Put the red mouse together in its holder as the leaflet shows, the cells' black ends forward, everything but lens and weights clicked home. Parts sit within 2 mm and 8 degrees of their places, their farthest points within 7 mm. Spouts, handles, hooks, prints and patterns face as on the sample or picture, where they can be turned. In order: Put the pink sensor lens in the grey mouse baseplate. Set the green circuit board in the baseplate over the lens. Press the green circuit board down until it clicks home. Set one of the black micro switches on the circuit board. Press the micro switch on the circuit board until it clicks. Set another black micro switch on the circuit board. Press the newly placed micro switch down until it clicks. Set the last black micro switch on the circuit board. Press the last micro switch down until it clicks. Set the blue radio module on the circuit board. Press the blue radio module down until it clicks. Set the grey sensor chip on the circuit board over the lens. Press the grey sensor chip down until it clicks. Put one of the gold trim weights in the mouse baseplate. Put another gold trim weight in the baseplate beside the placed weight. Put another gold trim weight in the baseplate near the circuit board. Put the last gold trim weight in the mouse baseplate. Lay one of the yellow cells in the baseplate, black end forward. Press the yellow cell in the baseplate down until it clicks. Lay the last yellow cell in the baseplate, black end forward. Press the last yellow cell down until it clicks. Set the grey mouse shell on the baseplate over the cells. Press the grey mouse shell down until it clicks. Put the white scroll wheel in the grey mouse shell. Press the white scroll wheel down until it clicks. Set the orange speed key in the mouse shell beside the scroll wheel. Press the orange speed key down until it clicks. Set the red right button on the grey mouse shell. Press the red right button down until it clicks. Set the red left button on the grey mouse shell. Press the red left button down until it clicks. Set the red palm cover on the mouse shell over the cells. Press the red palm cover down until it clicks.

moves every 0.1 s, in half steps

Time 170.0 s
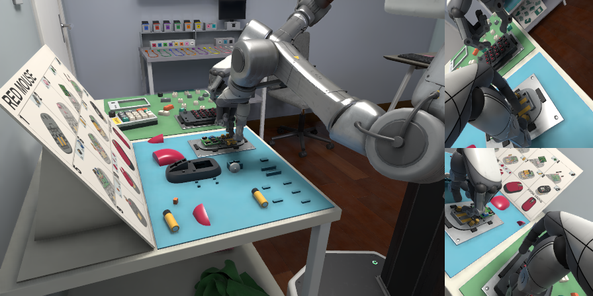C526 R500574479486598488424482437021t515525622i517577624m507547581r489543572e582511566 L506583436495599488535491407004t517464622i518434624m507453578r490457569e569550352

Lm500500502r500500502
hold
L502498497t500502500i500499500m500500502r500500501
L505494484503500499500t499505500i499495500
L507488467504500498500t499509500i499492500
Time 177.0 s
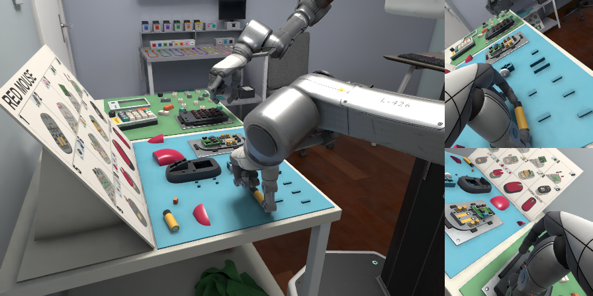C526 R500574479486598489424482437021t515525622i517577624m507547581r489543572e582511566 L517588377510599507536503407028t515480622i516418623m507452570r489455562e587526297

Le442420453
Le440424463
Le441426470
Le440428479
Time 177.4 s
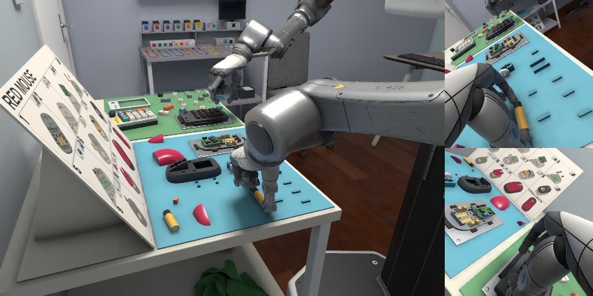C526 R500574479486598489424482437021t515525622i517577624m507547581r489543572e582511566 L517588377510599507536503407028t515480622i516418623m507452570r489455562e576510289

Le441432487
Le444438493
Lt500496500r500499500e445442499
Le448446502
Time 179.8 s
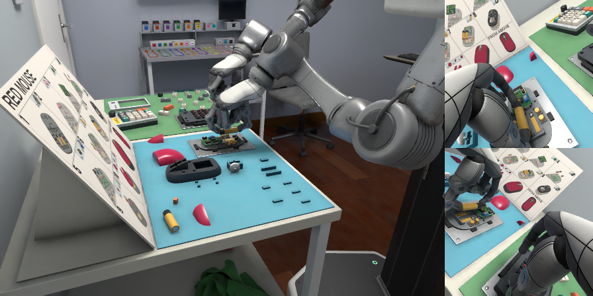C526 R500574480486598489424482437021t515525622i517577624m507547581r489543572e582511566 L503581441493599510593503536028t515480622i517419623m507452570r489454562e570551366

L499502522499484502500t500495500
Lt500495499
Lt500495499
Lt500495499
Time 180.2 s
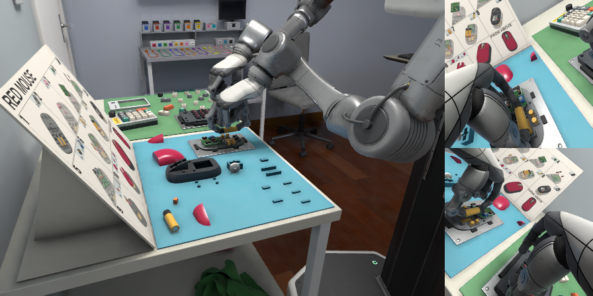C526 R500574479486598489424482437021t515525622i517577624m507547581r489543572e582511566 L503581443492599509592504540028t515480622i517419623m507452570r489454562e570551372

Lt500495499
Lt500495499
Lt500495499
L502498497t500495499
Lt499496499
Lt499496499
Lt499495500
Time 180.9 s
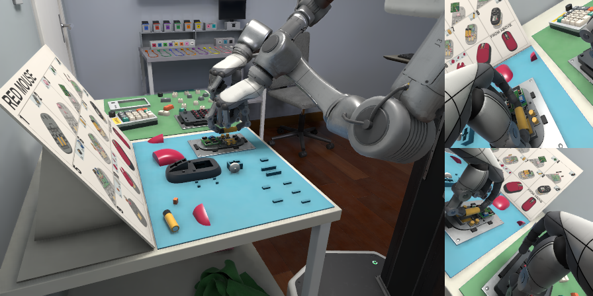C526 R500574479486598489424482437021t515525622i517577624m507547581r489543572e582511566 L503581443492599509592504540028t515480622i517419623m507452570r489454562e570551372

Lt499495500
Lt499495500
L501504498498500499500t499495499
L501508498496500495500t499495499
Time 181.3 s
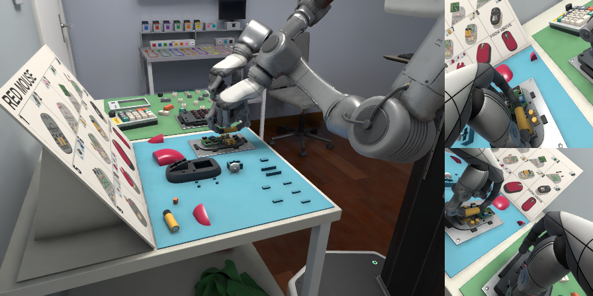C526 R500574479486598489424482437021t515525622i517577624m507547581r489543572e582511566 L503581443492599509592504540028t515480622i517419623m507452570r489454562e570551372

L502512501492498493500t499495499
L502514501492498493500t499495499
L503510499t499495499
L501504498t499495499
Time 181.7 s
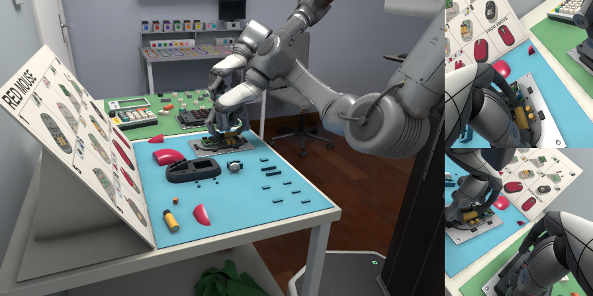C526 R500574480486598488424482437021t515525622i517577624m507547581r489543572e582511566 L503584443497600504592501540028t515480622i517419623m507452570r489454562e569551374

Lt499495499
Lt499495499
Lt499495499
Lt499495499
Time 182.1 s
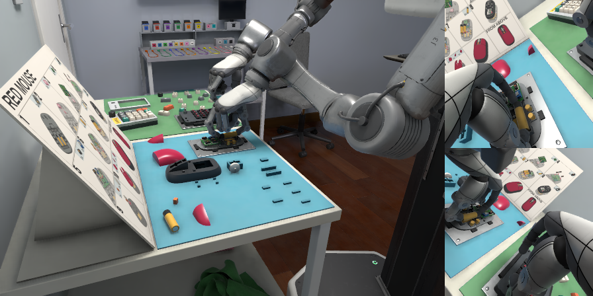C526 R500574479486598488424482437021t515525622i517577624m507547581r489543572e582511566 L503585443497600504592501540028t515480622i517419623m507452570r489454562e569551374

Lt499497500i500503500
Lt500499500i500501500
Lt500501500i500499500
L502492497
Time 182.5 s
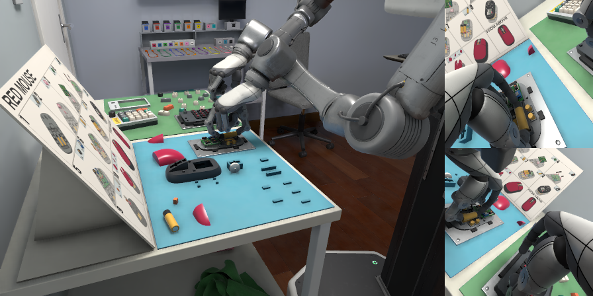C526 R500574479486598488424482437021t515525622i517577624m507547581r489543572e582511566 L503584443496600504592501540029t515481622i516418623m507452570r489454562e569551374

L502486497t500501501i500499501
L501484498
L503484499
Lm500501505r500502504
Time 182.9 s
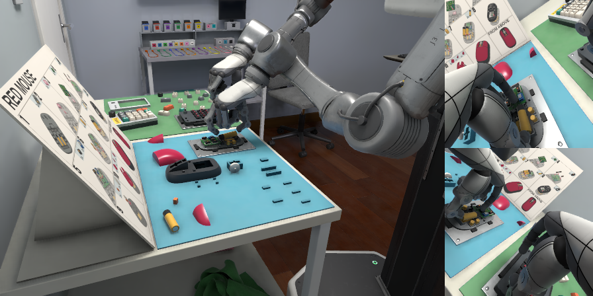C526 R500574479486598488424482437021t515525622i517577624m507547581r489543572e582511566 L503582443496600504591501540031t514482623i516417624m507452570r489454562e569551375

Lm500500507r500501505
Lm500501508r500501506
L501498498m500500506r501501505
L499496497t499503502i500498502r501501504
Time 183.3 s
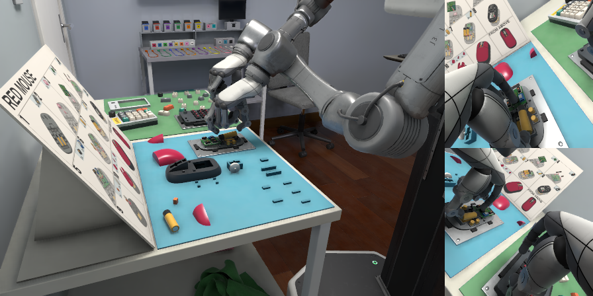C526 R500574479486598489424482437021t515525622i517577624m507547581r489543572e582511566 L503581443497600504592501540030t514482623i516417624m507453578r489456569e569551375

L493486496501500503500t499505505i500494506
L484476491500500507500t498509508i500493508
L470476487501500510500t498507508i500492508e477492487
L462482485502500513500t499505505i500495505e474492481
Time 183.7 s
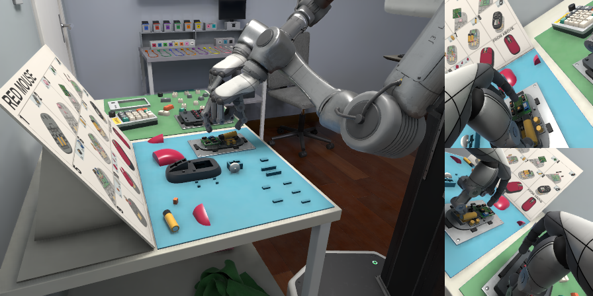C526 R500574479486598488424482437021t515525622i517577624m507547581r489543572e582511566 L499578442492600505591505540043t512490631i516408633m507453580r490456571e566550373

L461490484503502515500t499502502
L465494484502502513500t500500501
L480498491502500508500t500501500
Lt500501500
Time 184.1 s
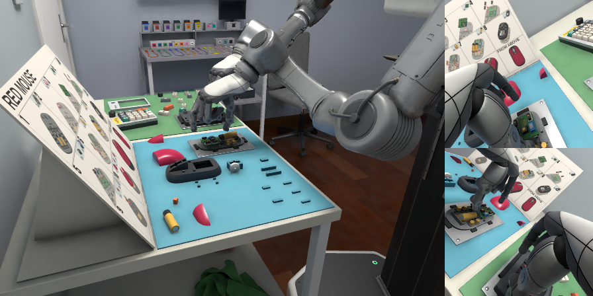C526 R500574479486598489424482437021t515525622i517577624m507547581r489543572e582511566 L492576439485599506591512540046t512491634i516405635m507453580r490456571e563549370

hold
hold
L504502498
L505506499
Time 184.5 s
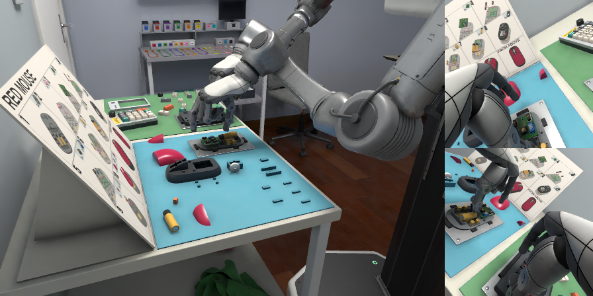C526 R500574480486598488424482437021t515525622i517577624m507547581r489543572e582511566 L491577439484598506591512540047t512492634i516405635m507453580r490456571e563549370

L504510500
L503514499
L501520498
L502526497
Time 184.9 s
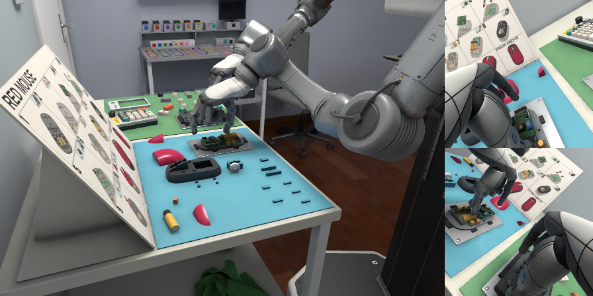C526 R500574479486598488424482437021t515525622i517577624m507547581r489543572e582511566 L492579440484599507591512540046t512492633i516405635m507453580r490456571e564549370

L502530497
L500530496t500501501
L500530496
L500530496496500502500
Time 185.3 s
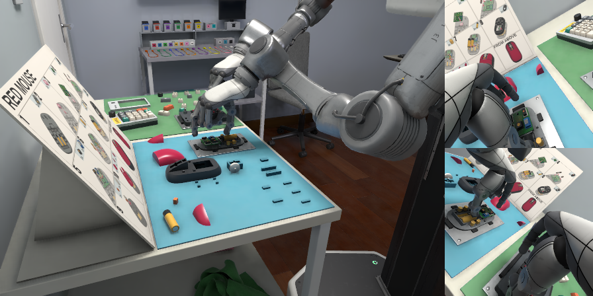C526 R500574479486598489424482437021t515525622i517577624m507547581r489543572e582511566 L492580440486599508591510540045t512491633i516405635m507453580r490456571e564549370

Lt499503501
hold
Rt500502500i500498500 L501528494t500500499i500502498
Rt501505500i500495500 L501520494t501496495i500505495
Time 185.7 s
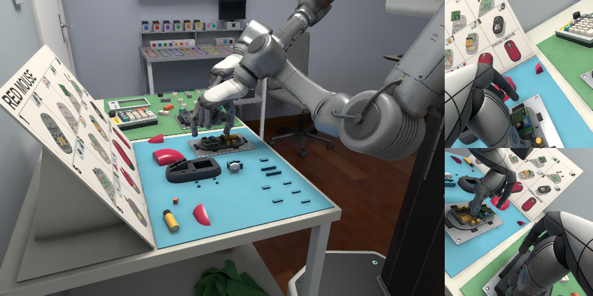C526 R500574479486598488424482437021t516525622i517576624m507547581r489543572e582511566 L492580440488599508592508539045t512491633i516406635m507453580r490456571e564549371

L501506494t502492492i500508492
Rt501505500i501495500 L501480494t503489490i500509490e494496494
R500496496i500496499m500500499r500500499 L506450494498500508500t503489493i501510493e487492495
R502494485t501513497i502487495m500500497r500500497 L521432487499504506500t501493498i500501500
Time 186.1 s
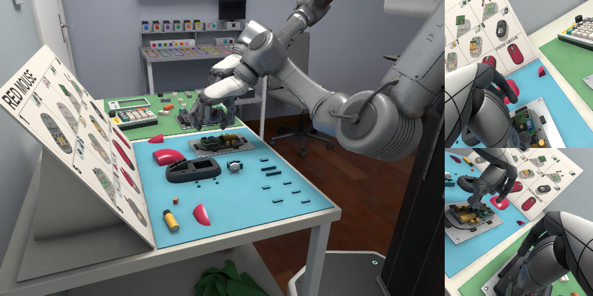C526 R499574479487598489424482437012t516531622i518570624m507547580r489543572e582511566 L492576439485599506591511540029t514481623i516418624m507453580r490456571e563549370

R499494469500502500500t500501500i500499500m500500499r500500499 L538432478498506503500t500494501i501507499m500500499r500500499
R494492443501504498500m500500501r500500501 L557446466495510501500t499506503i500502499m500500501r500500501
R487490419501506498500 L572462456496514500500t499504499i500502498e524508451
R481488401500508496500 L581482448496518500500t500501498i500501500m500500501e535510435
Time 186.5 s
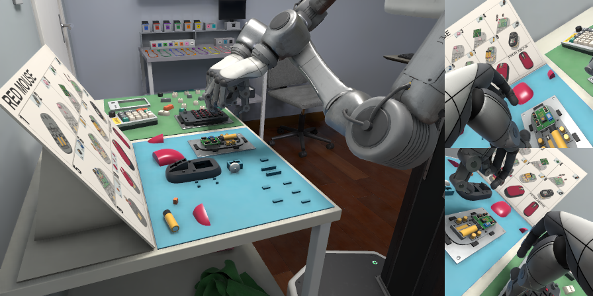C526 R498573469487599489422483439009t517533622i518569623m507547580r489543571e577518559 L503565433484599505593514533028t514481625i517422623m507453580r490456571e567550363

R480486391500508496500 L584498447494518499500i500502500e544510431
R481486390499508497500 L579518451493516500500t501496499e548508433
R481488390501508498500 L571532458496512500500t501495500e547504435
R481492390501508498500 L558544467496510500500t501490498i502510497m500500499r500500498
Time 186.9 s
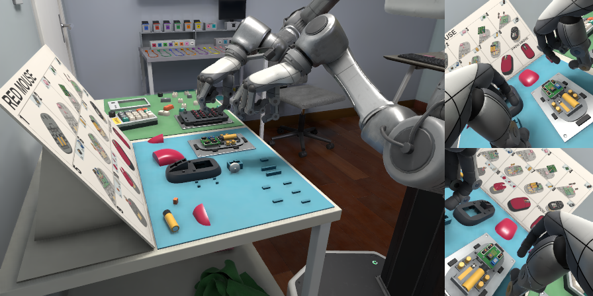C526 R493570446490599490418486444010t517532622i518569624m507547580r489543572e564529541 L519567423484599503596515521023t515477622i517423624m507453580r490456572e577552348

R479494389499508497500e443534398 L543544474497508501500t502479494i504521491m500500496r500500497
R481496390499508497500e447526396 L528536484498506499500t500500501i500498501m500499500r500501500
R479496389499508497500e452522391 L518524489t499506502m500500501r500500501
R481498390499508497500e458518388 L510512494
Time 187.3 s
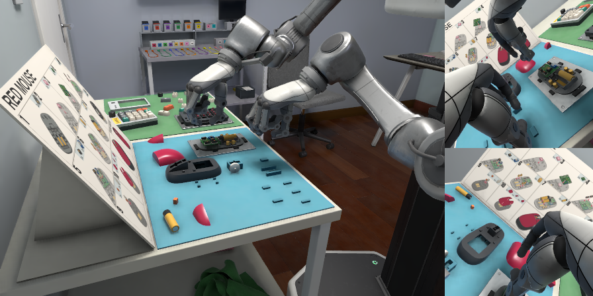C526 R488570423492599490415488449010t517532622i518569624m507547580r489543572e553535519 L525575419484599502597516517013t516470622i518428623m507453579r490457571e583552341

R481500390499508497500e464512387 L505504499500502500500
R481498390498508499500e468504387
R481498392498510499500e472498389
R483504398499508497500
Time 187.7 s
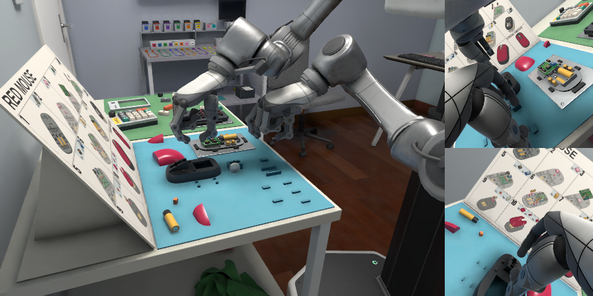C526 R484570402494599490412490454010t517532622i518569624m507547580r489543572e546537495 L526576419484599503597516516020t516475622i517424624m507453580r490456571e583552340

R482510404499508497500
R483516409498508499500
R486522416498506499500e492482414 L502498501
R487524419498506499500e479468425
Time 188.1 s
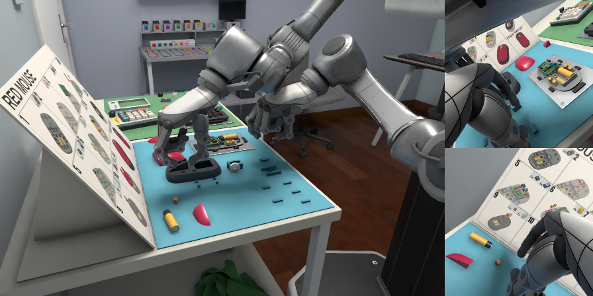C526 R480573379496599490409492459010t517532622i518569624m507547580r489543572e543534474 L526576418484599503597515516020t516475622i517424624m507453580r490456571e583552340

R484526424498506499500e468456431
R484526431498506499500e467450437
R487522439497506501500e471450442
R492514458497504501500e482462455
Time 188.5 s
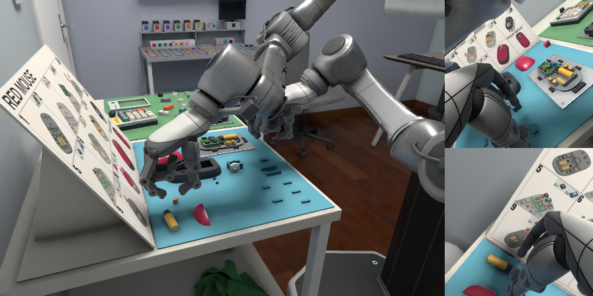C526 R477579363496599490407493464010t517532622i518569624m507547580r489543572e537524459 L526576418484599503597515516020t516475622i517424624m507453580r490456571e583552340

R496508475e492476470
R499502490e496488486
hold
R500498504498500499500
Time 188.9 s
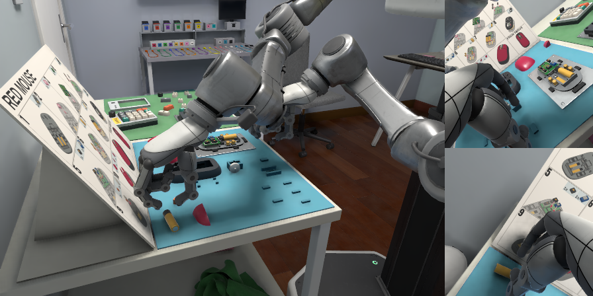C526 R476580359496599490407493464010t517532622i518569624m507547580r489543572e536521456 L526576418484599503597515516020t516475622i517424624m507453580r490456571e583552340

hold
hold
hold
hold
R502498504
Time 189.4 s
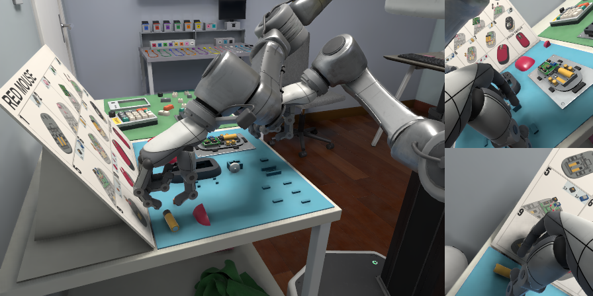C526 R476580359497599489407493464010t517532622i518569624m507547580r489543572e536521456 L526576418484599503597515516020t516475622i517424624m507453580r490456571e583551340

L501500505
R502498504
L501498503
hold
hold
